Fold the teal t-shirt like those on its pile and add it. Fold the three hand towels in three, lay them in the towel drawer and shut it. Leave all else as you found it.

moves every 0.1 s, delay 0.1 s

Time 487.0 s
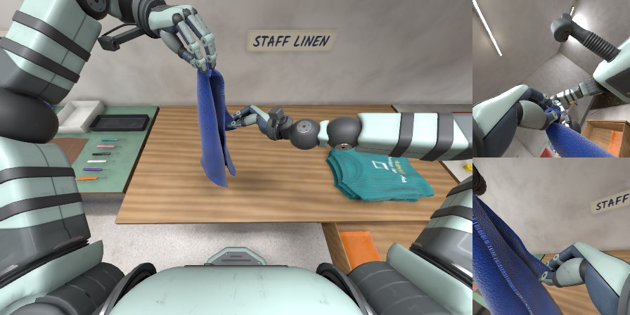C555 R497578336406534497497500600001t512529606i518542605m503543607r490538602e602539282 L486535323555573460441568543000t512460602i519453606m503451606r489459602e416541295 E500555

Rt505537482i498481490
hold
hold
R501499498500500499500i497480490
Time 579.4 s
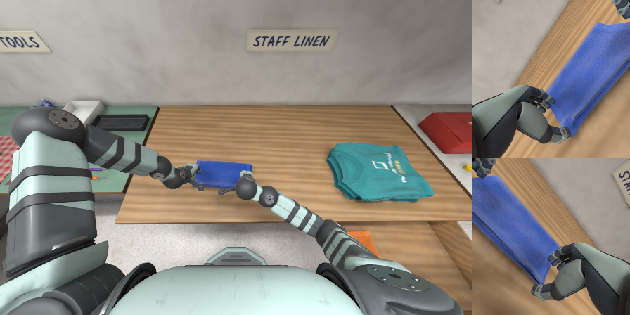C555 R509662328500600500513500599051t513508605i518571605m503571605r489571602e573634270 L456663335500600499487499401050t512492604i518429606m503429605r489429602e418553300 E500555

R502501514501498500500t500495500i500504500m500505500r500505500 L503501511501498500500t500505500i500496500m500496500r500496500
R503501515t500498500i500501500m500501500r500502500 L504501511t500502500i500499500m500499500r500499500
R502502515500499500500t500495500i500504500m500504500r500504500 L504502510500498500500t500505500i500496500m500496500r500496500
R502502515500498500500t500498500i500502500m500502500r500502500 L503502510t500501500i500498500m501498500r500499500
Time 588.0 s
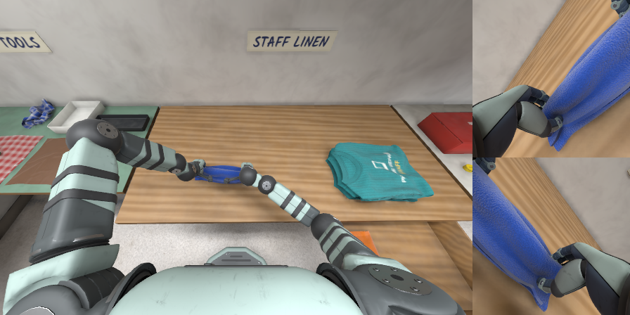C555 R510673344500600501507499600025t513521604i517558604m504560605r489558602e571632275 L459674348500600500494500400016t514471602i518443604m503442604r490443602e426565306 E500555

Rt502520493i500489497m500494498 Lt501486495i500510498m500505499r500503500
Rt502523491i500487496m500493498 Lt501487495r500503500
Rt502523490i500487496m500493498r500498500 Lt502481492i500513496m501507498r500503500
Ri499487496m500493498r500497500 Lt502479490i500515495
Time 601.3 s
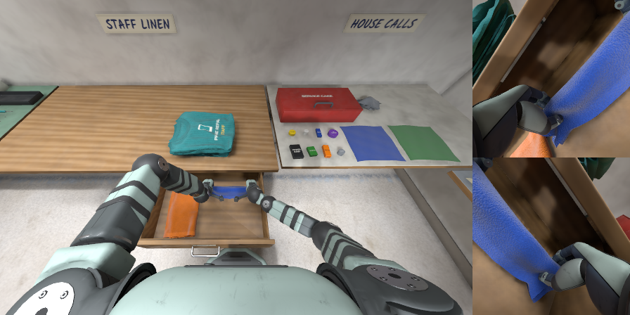C555 R518709340500600500499500600010t514530604i516552605m503552605r489548603e571635269 L466709340500600500501500400010t514469603i519447605m504447605r489449603e442595305 E500555

R501500499 L499500499
R501502499 L500502499
R500504499 L500504499
R500504499 L499504499
R500505499 L499505499
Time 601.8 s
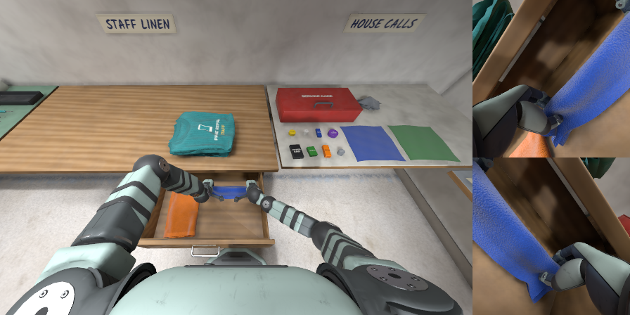C555 R518710340500600500499500600010t514530604i516552605m503552605r489548603e571635269 L466710340500600500501500400010t514469603i519447605m504447605r489449603e442596305 E500555

R501505499 L500505499r500504499
R501506499 L500505499
R501507498 L500506498
R502507498 L499506498
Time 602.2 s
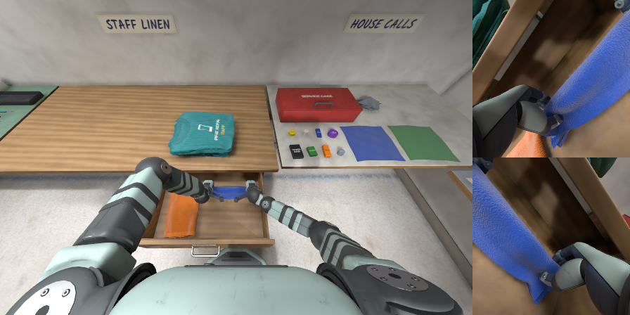C555 R518712341499600501499499600010t514530604i516552605m503552605r489548603e569635270 L466712340500600500501500400010t514469603i519447605m504447605r489450603e443598304 E500555

R502508498 L499507499
R502509498 L499508499m500509497
Rm501492497
hold
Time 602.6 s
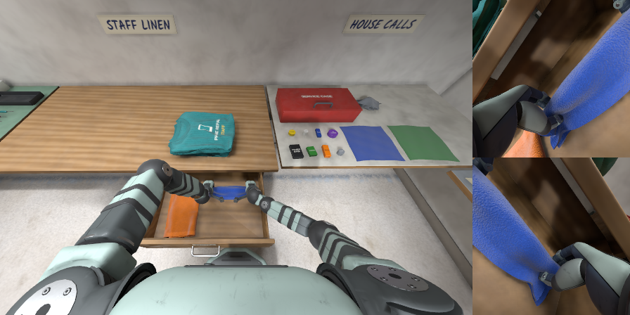C555 R518713341499600501499499600010t514530604i516552605m503552605r489548603e569636271 L466714341500600501501501400009t514469603i519448605m504447605r489450603e443600305 E500555

Lt502474488i498517494
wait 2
Rt502526487i501483494
Rt502525488i501484494 Lt503475489i499516494
Rt501524490i501485495m500493498 Lt502476490i499515495
Rt499515494i500490497m500495498r501500499 Lt501485495i500510497m500505498r500502499
R502508497t498501499i500498500m499500500r501504499 Lt500499499i500502499m500500499r500497499
Rt497496500i500501500m500501500r500506499 Lt499504501i500498500m500499500r501496499
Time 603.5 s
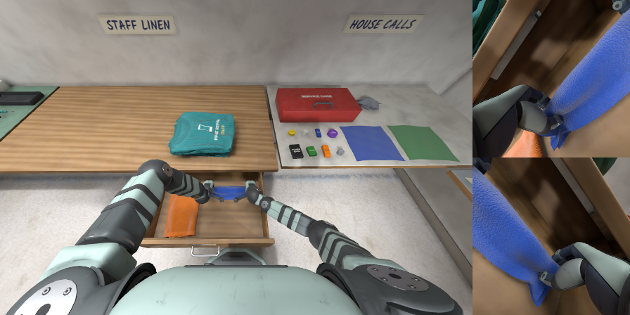C555 R518713342499600501499499600011t515529604i518552605m504552605r489549603e568635271 L466714341500600501501501400010t513471604i518448605m503448605r489450603e443600305 E500555

Rt497496500m500502500r500505499 Lt499504500r501496500
R502507497t497498500i500501500
Rt497497500i500504501m500504501r500503500 Lt498505500i500497500m500497500r500496500
Rt496497500m500505501 Lt498506501
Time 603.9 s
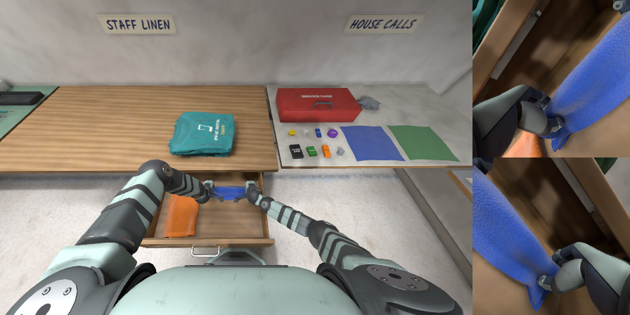C555 R518713341499600501499499600017t514524604i518553605m504553604r489554602e568635271 L466714341500600501501501400015t514474604i518446605m503446605r490446602e443600304 E500555

Rt496496500i500506501m500506501r500504500 Lt498507501i500495500m501495501r500495500
Rt497496500i500507501m500507501r500504500 L499505498t498508501i500494500m501494501r500495500
Rt497496500i500507500 Lt498508501i500494500m500494501r500495500
Rt498497500 Lt498508501m500494501
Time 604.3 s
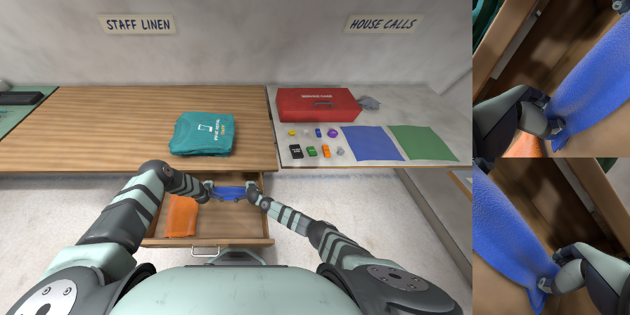C555 R518714341499600501499499600026t512520604i518558605m504559605r489558602e568636271 L466714341500600501501501400022t513478604i518443605m504443605r490441602e443600304 E500555

Rt498495500i500506500m500505500r500503500 Lt498509501i500493501m500492501r499496500
Rt498495500 Lt499509500i500493501m500492501r499496500
Rt498493500i501506500m499506500r500504500 Lt499509500i499492501m500491501r499495500
Rt499492500i501505500m499506500r500504500 Lt499509499i499491500m499491501r500495500
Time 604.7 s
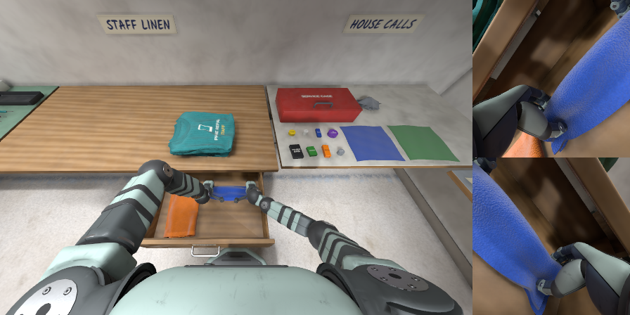C555 R518714341500600501499499600033t512518604i518564605m504563605r489561602e568636271 L466714341500600501501501400032t512484605i518439605m504439605r489437602e443600304 E500555

hold
Rm500503501 Lt500504500r500498501
Rt500492500i500504500m500504501r500503500 Lt501505500i500494500m500493501r500496501
Lt501504500
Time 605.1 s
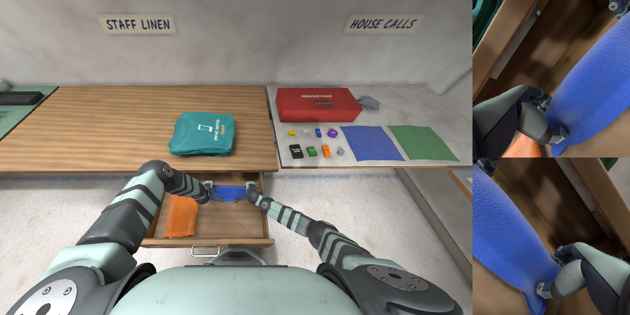C555 R518714341500600501499499600042t512513604i518567605m503568605r489565602e568636271 L466714341500600501501501400045t511490604i517432605m503433605r489432602e443600304 E500555

Rt500491500i499506500m500505500r500505500 Lt501506500i500493500m500492501r501495500
Rm500504500
Rt500492500i499507500m500505500r500504500 Lt500507500i500493499m500491500r501495499
Rt500493500m500504500r500503500 Lt500505500r500496499
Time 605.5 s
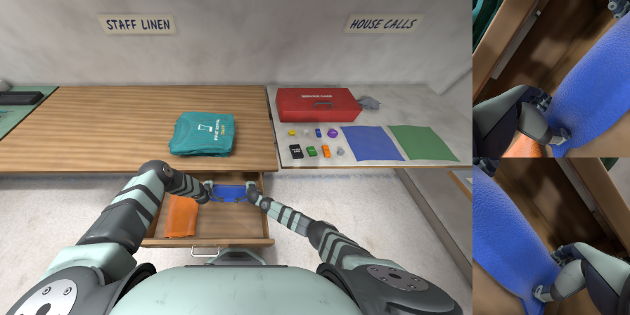C555 R518714341500600501499499600053t512507604i518572605m503572605r489569602e568636271 L466714341500600501501501400054t513494604i518428605m503428605r490427602e443600304 E500555

R501503499t500492500i499507500m500506500r500504500 Lt500507500i500493500m500491500r500495499
Rt500493500r500504500
Rt500492499i500507499m500506499r500505500 Lt500507499i499494500m499492500r500495500
Rr500504500
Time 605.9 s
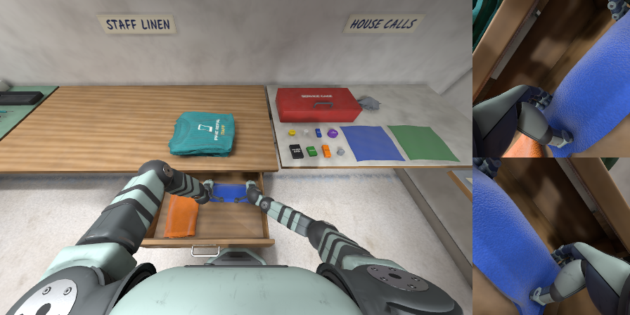C555 R518714341500600500499500600065t512501604i517578605m503578605r489574602e568636270 L466714341500600501501501400066t513499604i518421605m504421605r490422601e443600304 E500555

Rt500492498i500507499m500506499r500505500 Lt500507499i499494499m499493500r500495500
Rt500494499i500504500m500501500
Rt500493499i500504500m500500501r500505500 Lt500506500i500495500m499494500r500496500
R499502498i501500501m500500501 Lt500505500m500495500
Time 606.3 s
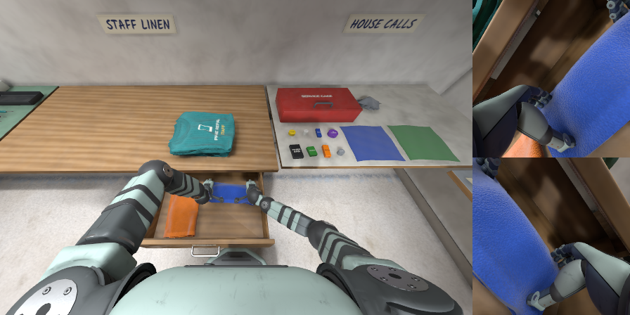C555 R518714341500600500499500600077t513494603i517585604m503583604r489579602e568636270 L466714340500600501501501400076t513505603i517416604m503416604r490416601e443600304 E500555

Rt499496500i501499501m500501501r500504500 Lt500504500m500495501r499497501
R499502499500500500500t499496499i500499501m500503500r500504500 Lt501504499i501497499m500494500r499497500
R500502499t499498499m500503500 Lt501502499
Rm500503500 Li501498500m499496500r500499500
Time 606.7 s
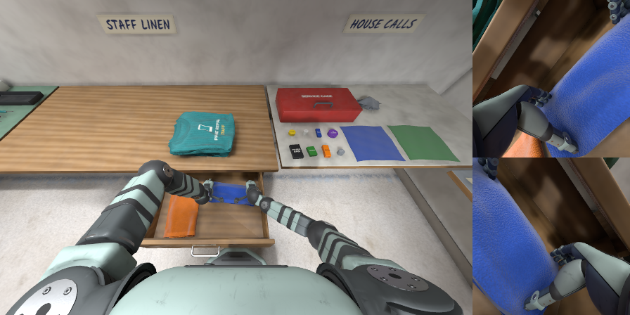C555 R518715341500600500499500600081t513490603i518586605m503583605r489584602e568636271 L466715340500600501501501400081t513510603i517413605m503413605r489412602e443600304 E500555

Rt500498499i500501500m500505500r500503500 L500503499t500502499i500497499m499495500r500497500
Rt499499499i500502499m500505500 Li500498499
Rt500501500m500504500 Lt499501499i500499499
Rt499503501m500501500 Lt499498501
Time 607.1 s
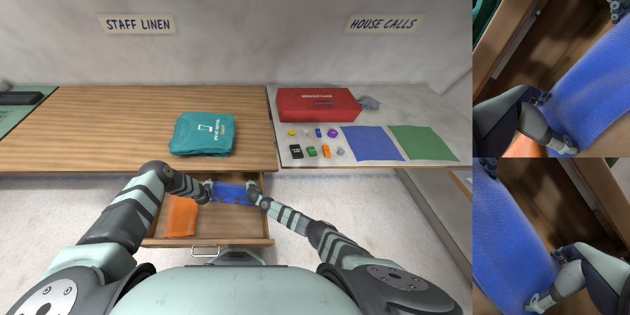C555 R518715341500600500499500600081t513489602i518586605m503588605r489588602e568636271 L466715340500600501501501400081t513512602i517411604m503410605r489409602e443601304 E500555

Rt499505502m500499500 Lt500497501r500501501
Rt499506502i500504499m500498500 Li501499500m499498501
Rt500507502 Lt500498501r500502501
Rt500507501i501504498 Li501500500m499499501
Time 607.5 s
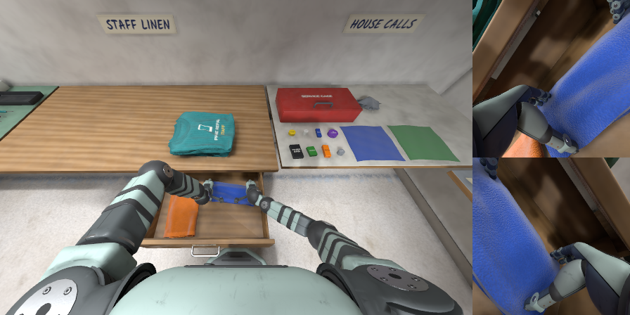C555 R518715340500600500499500600081t513490603i517585605m503589605r489588602e568636271 L466715340500600501501501400081t513510603i517411604m503410605r489409602e443601304 E500555

Ri500501499 Lm499499500r500502500
Li501501500r500502500
Rt499502500 Li501502501m499499500r500502500
Ri500502499 Lm499499500
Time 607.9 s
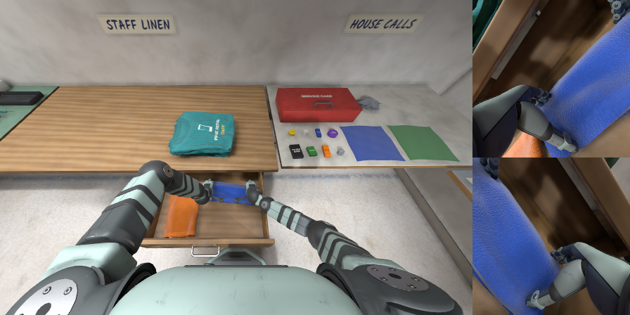C555 R518715340500600499499500600080t513494604i517585605m503588605r489588602e568636271 L466715341499600502501502400081t513509604i518411604m503411605r489411602e443601304 E500555

Li500502501m499500500r501502500
Rt499502500
Lt500497501r500503500
Ri500504499 Lt500492502i500504501m500502500r500505500
Lt500490503i500506502m500503501
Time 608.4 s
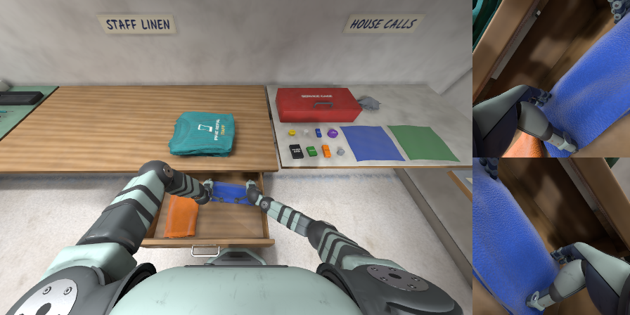C555 R518715340500600499499501600080t513494603i517584606m503588605r489588602e568636271 L466715341500600502501502400081t513509604i518412604m503411605r490412602e443601304 E500555

Lt500493502m500504501r500505500
Lt500497500i500504501r500504500
Rt499503501 Lt500501500m500502500
Lt500503499i500501500
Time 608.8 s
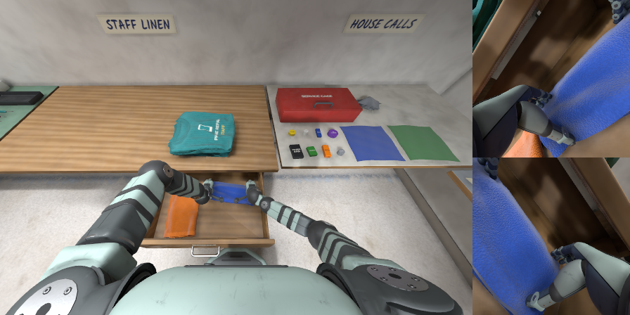C555 R518715340500600499499501600081t513493603i517588605m503588605r489588602e568636270 L466715341500600502501502400075t513501606i518415605m504413605r490417602e443600304 E500555

Lr500502500
hold
Lt500501500r500502501
Lt500501500
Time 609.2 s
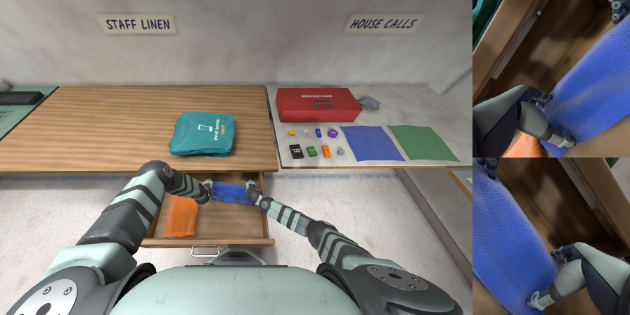C555 R518715340500600500499500600081t513493603i517588605m503588605r489588602e568636270 L466715341500600502501502400077t513504605i518416606m504414605r490418602e443600304 E500555

hold
Rt499502500
Lt500501500
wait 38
R500497499 L501499496
R500492499 L501494496
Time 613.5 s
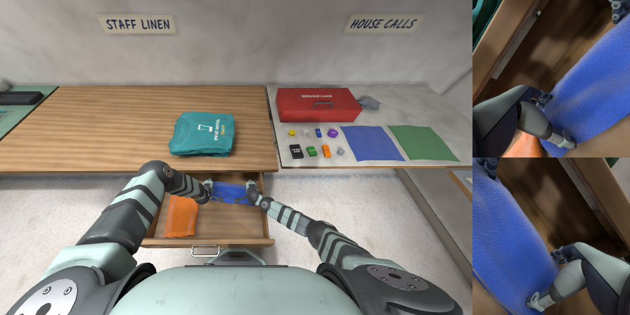C555 R518715340500600500499500600081t513493603i517588605m503588605r489588602e569636270 L466714341500600502501502400078t513505605i518415606m504414605r490418602e443600304 E500555

R500489499 L501490497
R500488499t500501500e504500497 L501488498
R500488499t500498501 L500488498
R499488498t500500501i500496501m500496500r500497500 L500487498t500498500
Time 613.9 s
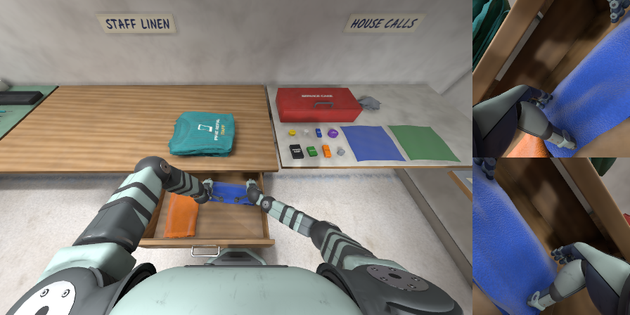C555 R518711340500600500499500600080t512495603i517588605m503588605r489588602e571635269 L466711339500600500501500400077t513506605i518417606m504415605r490419603e442597305 E500555

R500485494t500500501 L500485494t500494501i500502500m500502500
R500482491t500503500i500499500m500499500r500499500 L501482491t500499500i500499499m500503500r500498500
R500482489t500504500i500498500m500498500r500497500 L501481489t500499499i500500499m500504500r500499500
R501481488t500504500i500495500m500495500r500495500 L501481488t500499499i500499498m500505500r500501500
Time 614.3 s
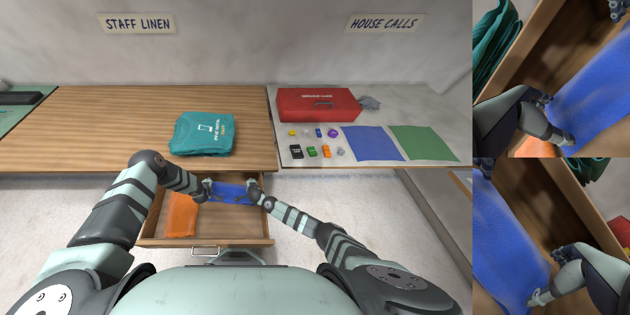C555 R518704337500600500499500600077t512496605i517585605m503585605r489586602e576635267 L466704337500600500501500400071t513502605i518420607m504417605r490418603e440589307 E500555

R500479486t500504500r500495500e511500493 L500480486t500497499i500503498m500505500r500503499
R500477483t500505500i500495500m500494500r500494500e512500492 L501477484t500495500i500505498m500505500r500505500
R501477482i500496500m500495500r500495500e513498493 L500476482t500494500i500502499m500505500
R501478483t500504500i500496500m500495500r500495500e511497495 L500478482t500494500i500503500m500505500r499505500
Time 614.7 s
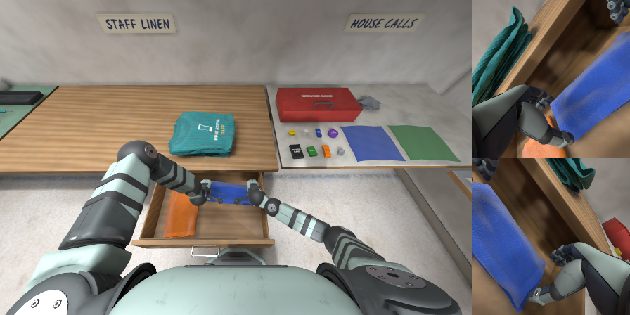C555 R518696332500600500499500600066t512500605i517579606m503580605r489580602e580634265 L466696332500600500501500400064t513499604i517423605m504422605r490421602e438583308 E500555

R500486489t500504500i500496500m500495500r500495500 L501487489t500496500i500503500m500501500r499505500
Rt500504500i500496500m500496500r500496500 L500495496t500488500i500509500m500503500
Rt500503500i500499500m500499500 Lt500499500i500501500m499500500r500501500
Rt501512500i500494500m500497500 Li500500501m500502500
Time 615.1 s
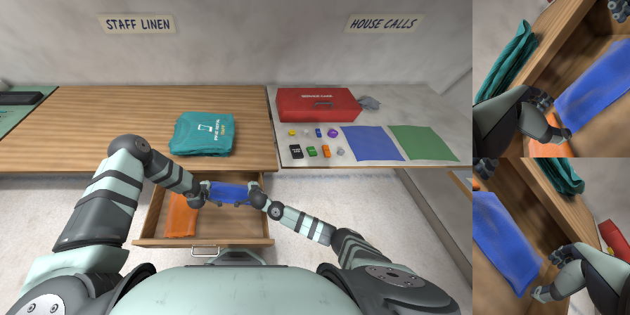C555 R519690328500600500499500600056t512505605i517574606m504573605r489574602e584633264 L466690327500600500501500400052t513492604i517428605m504426605r489427602e435579308 E500555

Rt501500500i501500500m500499500 L500500499i500498500m500501500
Rt500507500i500496500m500497500
R499502500t500498500i500499500m500497500r500496500 L501502501500501500500t500498500i500503500m500503500r500503500
R498506503500502500500t500502500i500499500m500499500 L501507505500502500500t500496500i500501500m500501500r500504500
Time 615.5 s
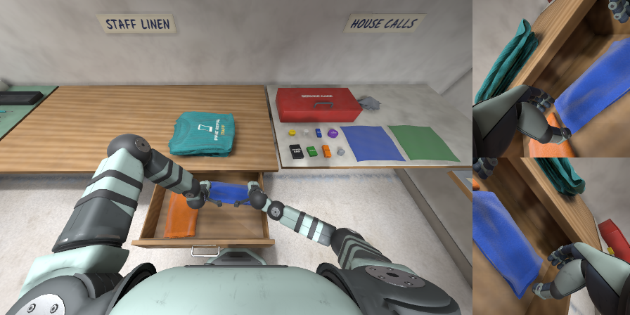C555 R519690328500600500499500600048t513510605i518571606m504571605r489573602e584633264 L466690327500600500501500400052t513493604i517428605m504427605r489427602e436579308 E500555

R497510505t500509499i500495500m500497500r500494500 L501511507500502500500t501488499i500505500m500503500r500506500
R496511506500502500500t500501500i500497500m500497500r500498500 L501512508500502500500t500498500i500502500r500502500e503511499
R496511505500503500500t500502500i500495500m500495500r500496500 L501511507500503500500t500497500i500505500m500505500r500503500
R497511505500503500500i500496500m500495500r500496500 L501510507500503500500t499499500i500505500m500505500r500505500
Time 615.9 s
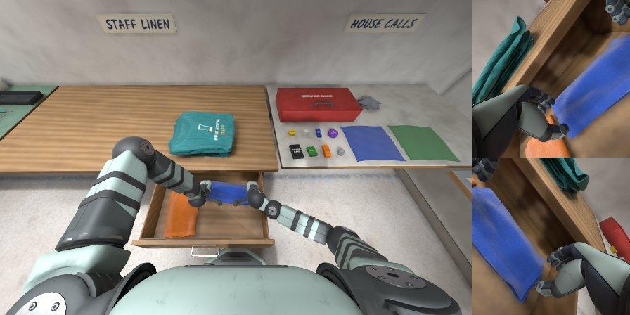C555 R517694330500600500502500600039t513516604i517567606m504568605r489568602e581634265 L467694330500600500498500400042t513485604i517432605m504430605r489432602e437581308 E500555

R497511505501502500500t500504500i500495500m500495500r500495500 L502510507500503500500t500496500i500505500m500505500
R496511505501502500500i500495500m500495500r500495500 L502511508i500505500m500505500r500505500
R496510505500503500500t500504500i500494500m500495500r500495500 L501511508501502500500t500497500i500505500m500505500r500505500
R496511505500503500500t500504500i500495500m500495500r500495500 L501511507500503500500t500497500i500505500m500505500r500505500
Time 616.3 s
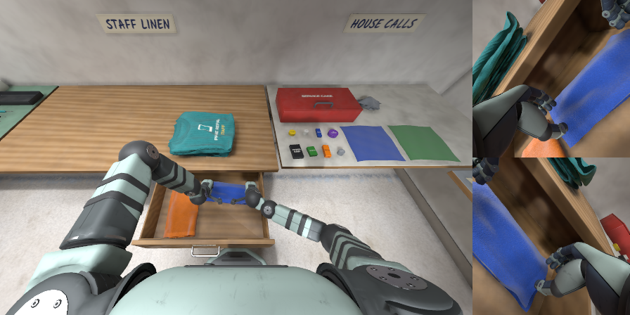C555 R516699332500600500506500600032t513517605i517562606m504562605r490563602e576634267 L467699334500600500494500400034t513484604i517438605m504436605r489437602e439585308 E500555

R497511505500502500500t500502500i500498500m500499500r500495500 L501510508t500497500i500505500m500505500r500505500
R498510504t500510498i500494498m500497499r500497500 L501510507500501500500t500497500m500505500
R499508504t500501500i500498500m500498500r500499500 L501509506t500497500i500503500r500503500
R499508503t500501500i500499500m500499500r500499500 L501508506t500496500
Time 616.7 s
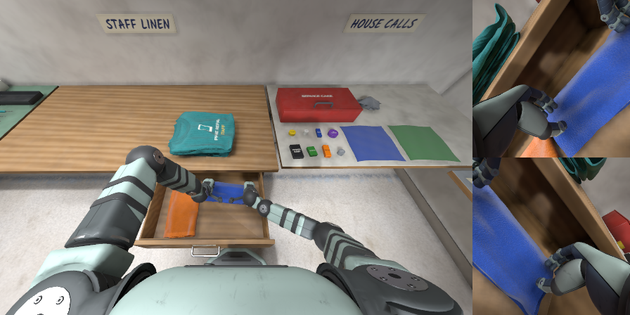C555 R515704335500600500509500600023t513522604i517556605m504558605r490557602e572635269 L468704337500600500491499400025t513480604i517443605m504443605r489443602e441589307 E500555

R500509503t500506499i500497500m500498500r500498500 L500508506t500498500
R500509503t499500500i500499500m500499500r500499500e490503499 L500509507t500493499i500505499m500503500r500501500
R499508503t500503500i500498500r500497500 L500509505t499500500i500501500m500501500
R499507501t500497500i500501500m500499500r500499500 L501507502t500499500i500501500
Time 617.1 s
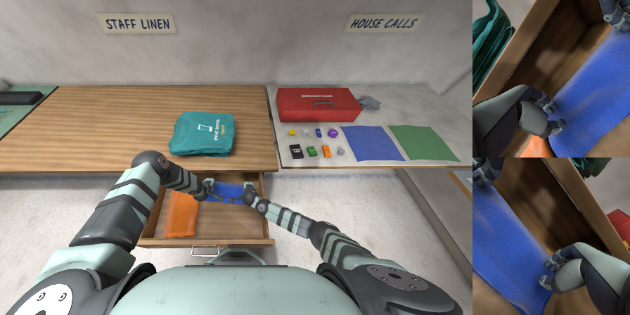C555 R514708337500600500509500600015t513527604i517553605m504556605r490555602e569636269 L468708340500600499491499400018t513477604i517446605m504445605r489445602e443593306 E500555

R500506500t500498500 L501506500i500498500
R500506499r500501500 L500506500
R501506499 L500506499
R500505499 L500506499
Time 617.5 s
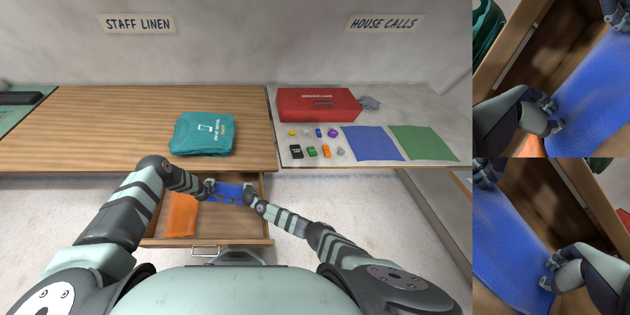C555 R514711337500600500509500600018t512524604i517554605m504555605r490554602e567636269 L468711341500600500491500400017t513476604i517446605m504445605r489445602e444596305 E500555

R500506499t500502500i500499500r500498500 L500506499
R500506499t501507499i500497500m500498500r500495500 L499507499
R500505498t501508498i500496499 L500506499
R500504498m500498500r500496500 L500504498500500500500
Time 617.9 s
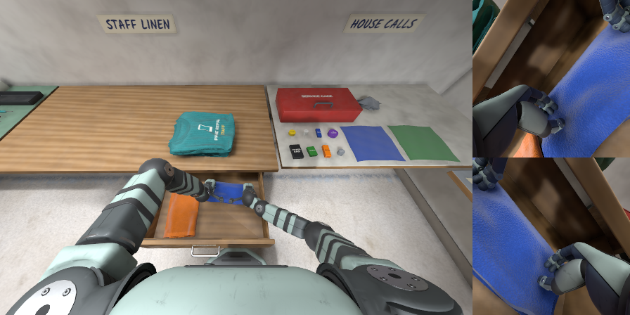C555 R514713338500600500509500600013t513527604i517552605m504553605r490552602e565636270 L468714342500600500491500400018t513476604i517446605m504445605r489445602e445600304 E500555

Rt500503499r500497500
Rt500499500i500499500 L499503498r500501500
Rt500497501i500501500m500501500 Lt500495499i500501500m500501500r500504500
R500503499t500497501i500501501m500502501 Lt501491498i500503499m500502499r500505500
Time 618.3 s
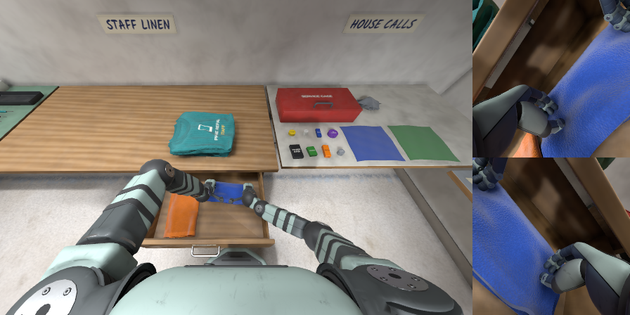C555 R514714338500600501509499600009t513530603i517551604m504552604r489549602e565636270 L468714342500600501491501400017t513476604i517446605m504446605r489446602e445600304 E500555

R501503501499499500500t500497501 L500503498499499500500
R501502502499498500500i500502501 L500503498499498500500
R501502503500497500500r500499500 L500502498500497500500t500498499
R501502504500497500500 L500502498500497500500t499500500i500501500
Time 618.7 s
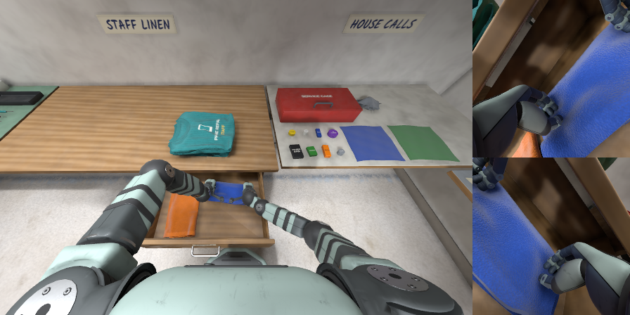C555 R514714339500600500507500600010t513528604i517550605m504551604r490548602e565636271 L468714342500600501493501400010t513470603i517448604m504447604r489450602e445600304 E500555

R502502505 L500502498499498500500t500501501i500500501m500500501
R502502505500498500500t499499501 L500502498499498500500t500501501
R502502505500497500500 L500502498499497500500t500501501r500502500
R502502505499497500500 L500502498499497500500m500501500
